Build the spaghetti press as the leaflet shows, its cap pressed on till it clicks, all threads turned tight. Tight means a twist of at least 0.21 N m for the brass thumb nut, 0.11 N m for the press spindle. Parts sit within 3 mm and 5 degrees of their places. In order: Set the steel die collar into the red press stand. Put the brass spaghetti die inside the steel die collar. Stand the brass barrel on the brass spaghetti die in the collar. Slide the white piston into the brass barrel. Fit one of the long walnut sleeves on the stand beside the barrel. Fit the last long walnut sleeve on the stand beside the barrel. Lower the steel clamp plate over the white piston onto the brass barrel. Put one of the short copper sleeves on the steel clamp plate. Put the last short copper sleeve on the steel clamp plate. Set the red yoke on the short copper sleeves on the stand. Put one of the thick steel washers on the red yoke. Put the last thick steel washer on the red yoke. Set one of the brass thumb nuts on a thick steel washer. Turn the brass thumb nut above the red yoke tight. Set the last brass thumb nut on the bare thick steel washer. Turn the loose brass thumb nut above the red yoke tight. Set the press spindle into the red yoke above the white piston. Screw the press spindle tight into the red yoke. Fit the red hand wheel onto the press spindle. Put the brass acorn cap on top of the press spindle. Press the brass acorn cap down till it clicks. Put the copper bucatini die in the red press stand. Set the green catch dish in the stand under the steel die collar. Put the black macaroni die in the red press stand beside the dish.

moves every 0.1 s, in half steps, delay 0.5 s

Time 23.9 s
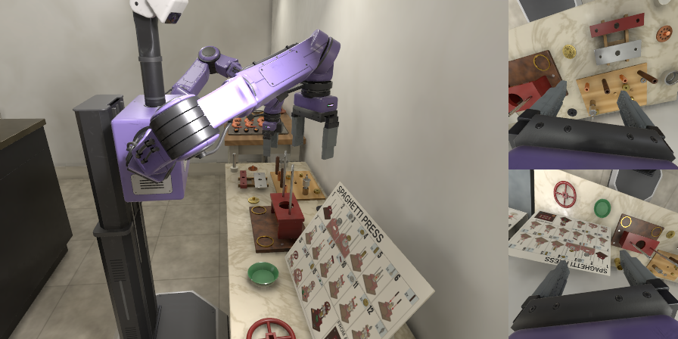C524 R532568425501600500448501586094e470541376 L518620559500600500533500594094e453534603

R499500502 L502490508500498500500
L505486522
L513494551500494500500
L522512578498492499496
L530528603500488500500
L533538620500488500500e490542534
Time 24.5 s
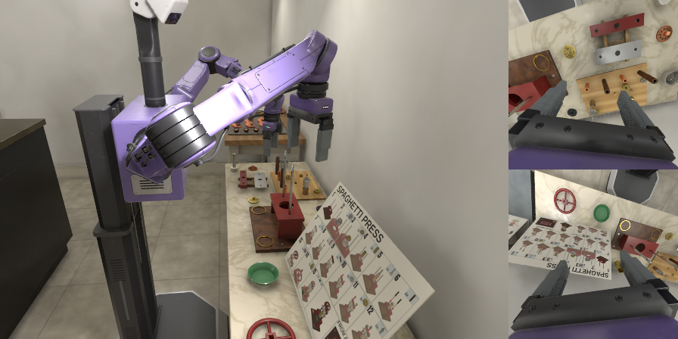C524 R531568425500600500449500586094e470542374 L518620559500600500533500594094e453534603

L535542626500486500500e494546532
L535542628500486500496e498546529
L535544628500486500500e502542523
L535542628500486500500e508540517
L535542628501486498500e513538513
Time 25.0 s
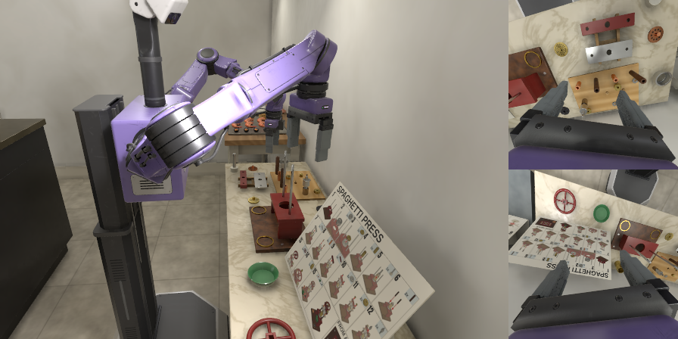C524 R530568425500600500449500586094e470542374 L521621571500600500529500596090e450538608

L535542628501486498496e520540510
L535544628503486499500e527542505
L536548627502486501500
L535562618502486501500
L531578605501488498500
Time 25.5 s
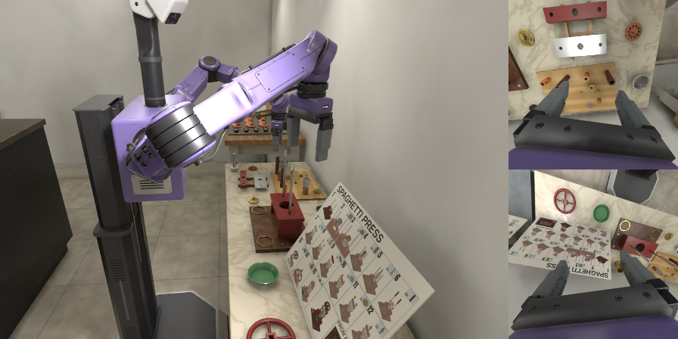C524 R531568425500600500449500586094e470542374 L528629596500600499520501598086e451547612

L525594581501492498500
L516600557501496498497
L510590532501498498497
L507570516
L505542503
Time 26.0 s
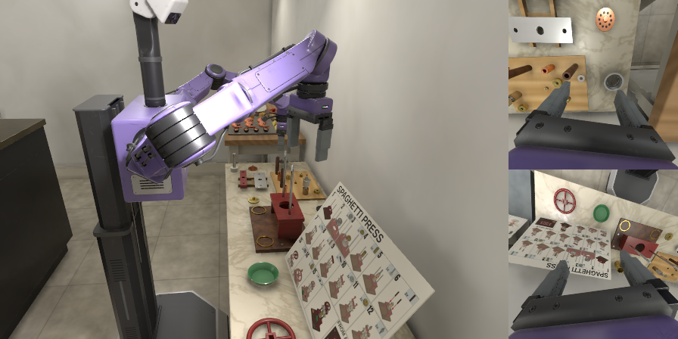C524 R531568425500600500449500586094e470542374 L535641623499600499510501600082e458556612

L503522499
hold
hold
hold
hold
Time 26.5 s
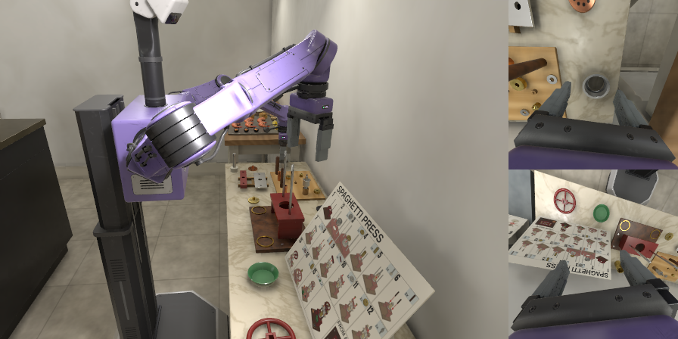C524 R531568425500600500449500586094e470542374 L538657631499600499507501600079e465566610

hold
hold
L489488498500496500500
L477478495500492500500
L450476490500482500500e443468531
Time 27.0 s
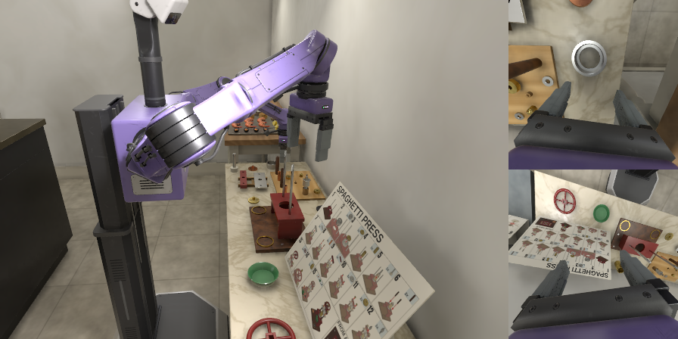C524 R531568425500600500449500586094e470542375 L538658631500600499507501600079e465566610

L426484482500472500500e423468539
L426502482500472500500
L443516486500478500500
L469520490
L484516495
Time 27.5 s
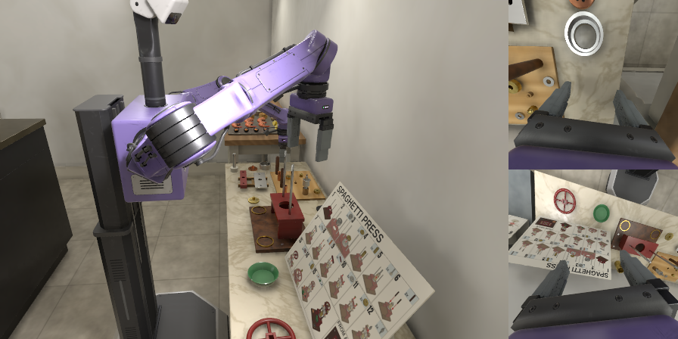C524 R531569425500600500449500586094e470542375 L536656630500600500505500600079e462563612

hold
hold
hold
hold
hold
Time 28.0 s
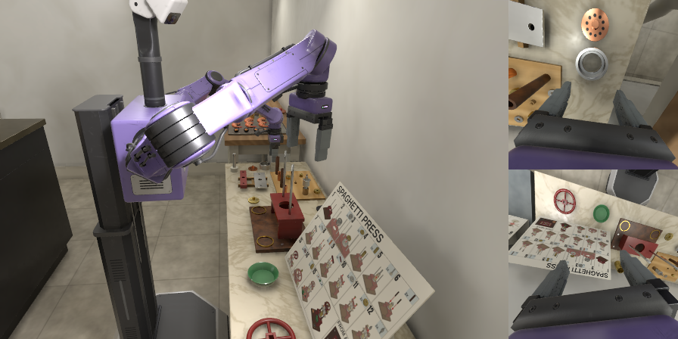C524 R531568425500600500449500586094e470542375 L525657628500600500490500600079e453561616

L495488497
L486480496
L464478489
L444488484
L446504480
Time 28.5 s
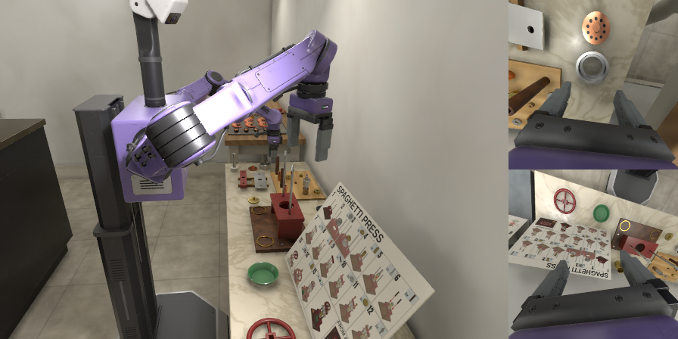C524 R531568425500600500449500586094e470542375 L524658628500600500490500600079e452561617

L460516485
L479518492
L490514496
hold
hold
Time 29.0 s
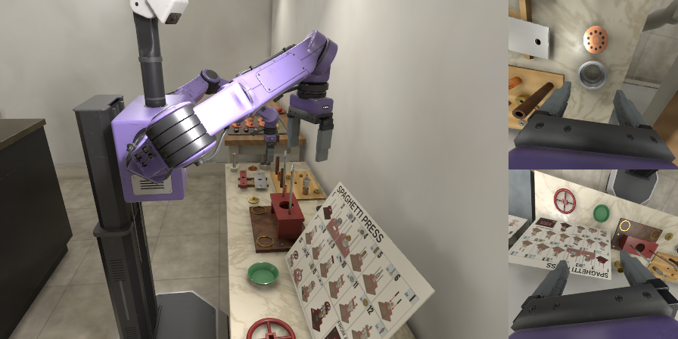C524 R530568425500600500449500586094e470542375 L517655625500600500490500600079e444559619

hold
hold
hold
L502514501
L502530501
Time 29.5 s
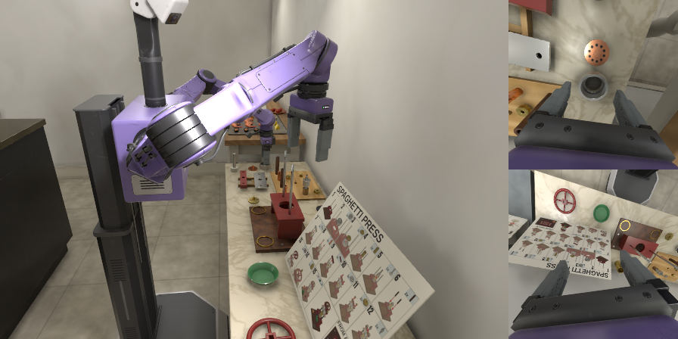C524 R531568425500600500449500586094e470542375 L515657624500600500490500600079e443559620

L502540501
L500542500
L500532500
hold
L500508500
hold
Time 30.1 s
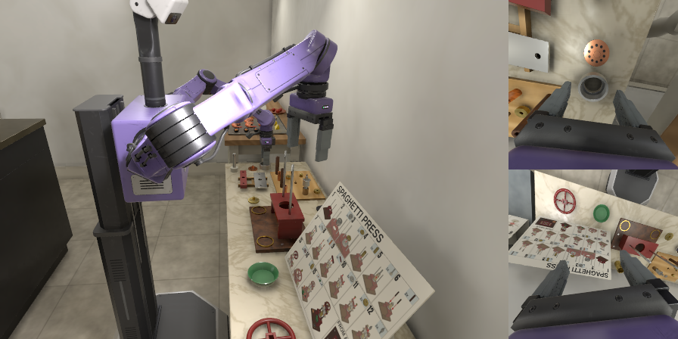C524 R530568425500600500449500586094e470542375 L515660624500600500490500600079e445560620

hold
L500500500500500500460
L500500500500500500460
L500500500500500500460
L500500500500500500490
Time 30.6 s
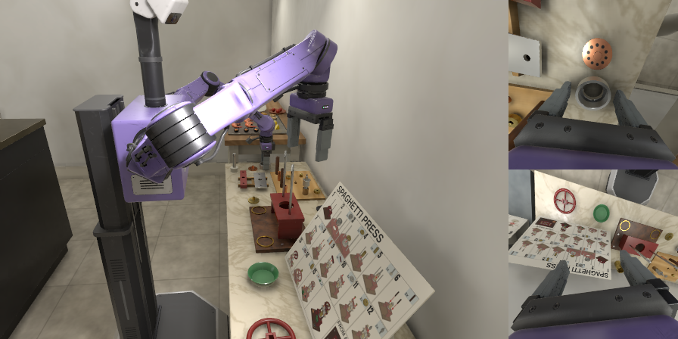C524 R531568425500600500449500586094e470542375 L515665624500600500490500600079e447561619

L500500500500500500490
L500500500500500500490
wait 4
L500484500e488500504
L499464497
L501430491
L502404482
L503382464500504500500e461464502
L506376445500508500500e466460498
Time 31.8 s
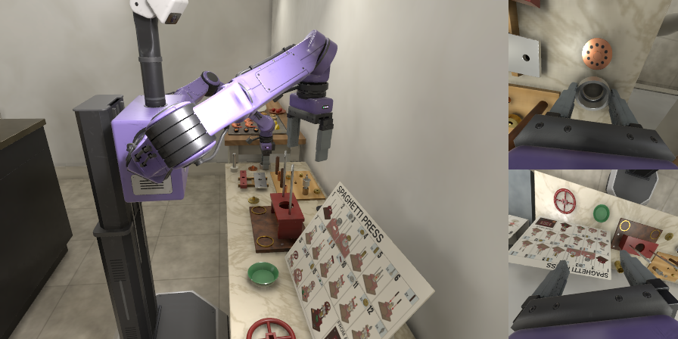C524 R531568425500600500449500586094e470542375 L515665625500600500490500600058e447562619

L508382423500514500500e476456492
L509392407500518500500e492452486
L510402393500520500500e503448480
L510408386499520502500e513446475
L510410381499520502500e519444469
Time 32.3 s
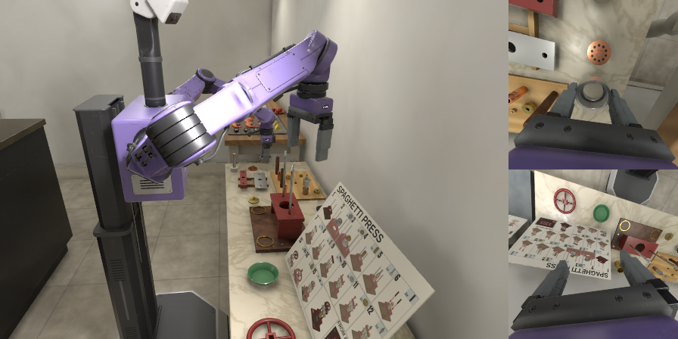C524 R531568425500600500449500586094e470542375 L515650621500600500491500600058e440556620

L511412380499520502500e524442465
L511412380500520500500e527442460
L511414380500520500500e529442457
L513416378500520500500e531442451
L514418376500520500500e533444447
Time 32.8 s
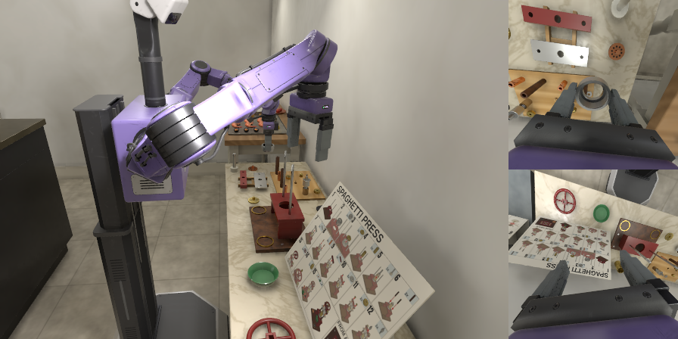C524 R531568425500600500449500586094e470542375 L517630603500600500503500600058e439546616

L513422374500520500500
L514428372497520501500
L512434371497520501500
L514440368497520501500e543460430
L514444365500520500500e546464427
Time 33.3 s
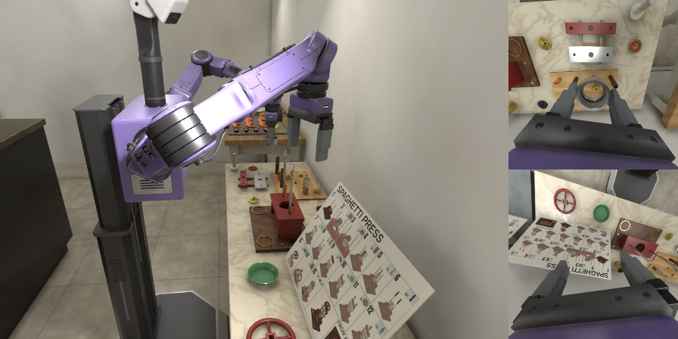C524 R531568425500600500449500586094e470542375 L520613580500600500516500599058e445535608

L513450362500520500500e548470424
L514456360500520500500e548472419
L514462358498520499500e549478415
L515466356498520499500e549482410
L515470356498520499500e547488407
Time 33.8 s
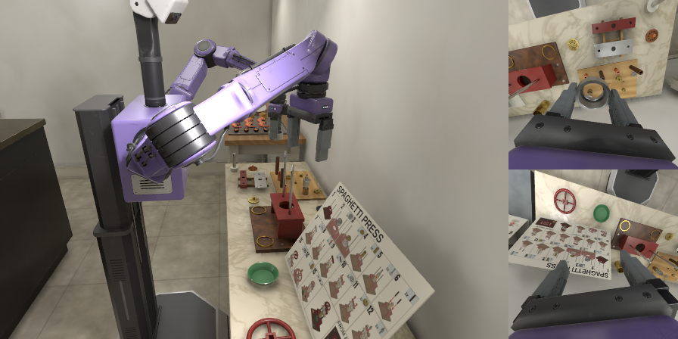C524 R531568425500600500449500586094e470542375 L523600555500600500529500596058e453526595

L515472356498520499500e547494402
L515476359498520499500e546502399
L514494360498520499500e546512399
L514518368498520499500e549522403
L511560391498516499500
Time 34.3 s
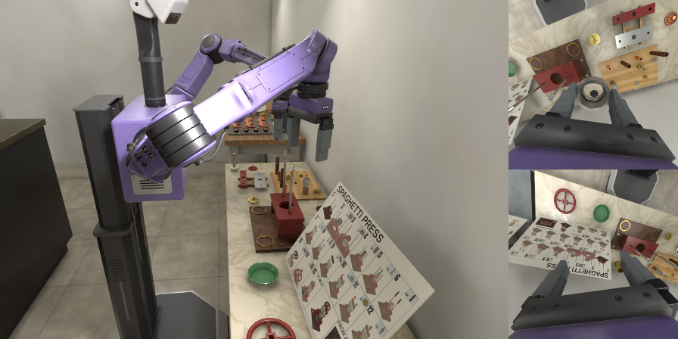C524 R531568425500600500449500586094e470542375 L525592527500600501542500591058e463521577

L508596423
L506624457
L503638483e542544482
L502644497e542548489
L500644500e541552490
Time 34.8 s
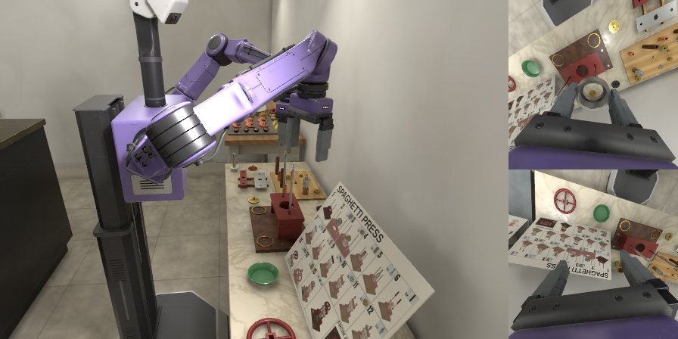C524 R531568425500600500449500586094e470542375 L528590500500600501554500584058e472523558

L499640502500500500500
L499630502
L501606503
L501578503
L501546503
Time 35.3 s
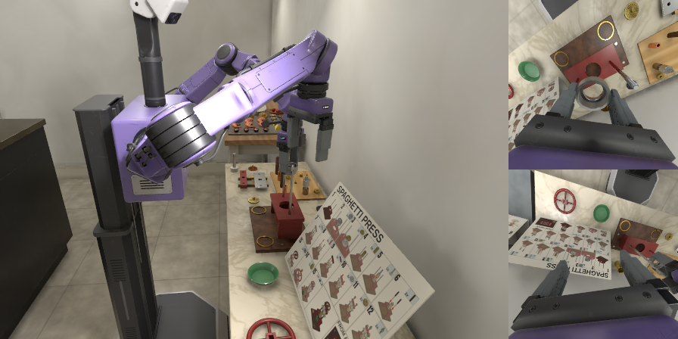C524 R531568425500600500449500586094e470542374 L529617492500600500557500583058e480532553

L499522502
hold
hold
L500500500
hold
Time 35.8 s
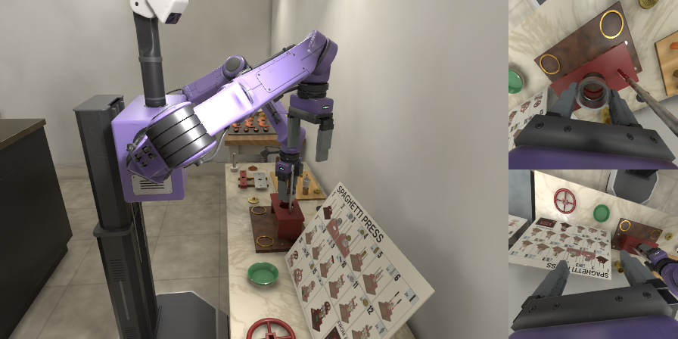C524 R531569425500600500449500586094e470542374 L529637492500600500557500582058e485540550

hold
L500500500
L499504502
L497508501
L499512502
L499514502
L499514502
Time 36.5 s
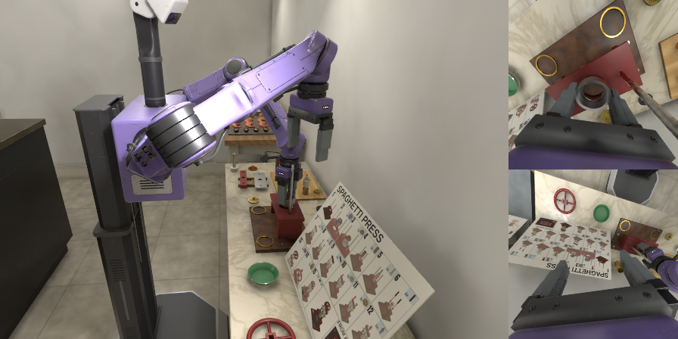C524 R531569425500600500449500586094e470542375 L529639492500600500557500582058e486540549

L499514502
L498514499
L500510500
L500506500
hold
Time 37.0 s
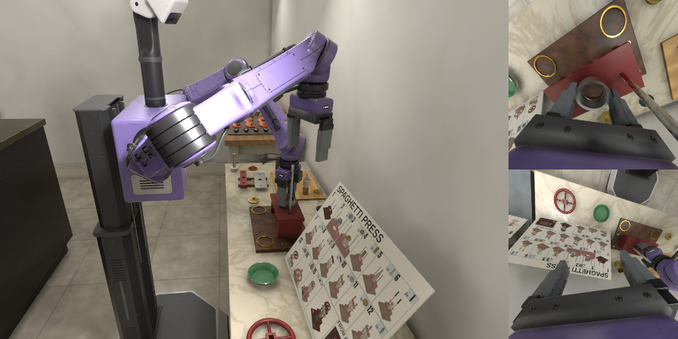C524 R531569425500600500449500586094e470542375 L529641493500600500557500582058e486541549

hold
L499502502500500500510
hold
hold
L500500500
R500500500 L500496500
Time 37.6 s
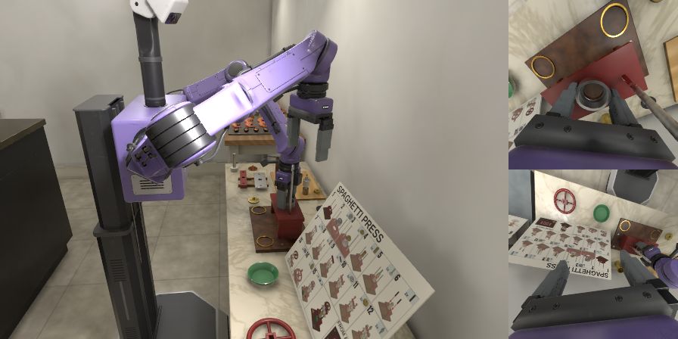C524 R531568425500600500449500586094e470542375 L529643492500600500557500582058e487542549

L500484500e497496508
L500464500e493486512
L500434500e485472517
L500406500e477458518
L498382499e468450520
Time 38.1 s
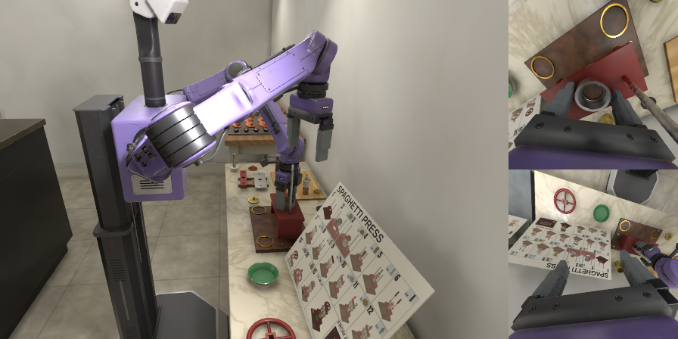C524 R531568425500600500449500586094e470542375 L529644493500600500557500582068e487542549

L497370501e464448520
L498362499e462448519
L499360502e463452514
L499358502e462454512
L495362508500500500496e461458513
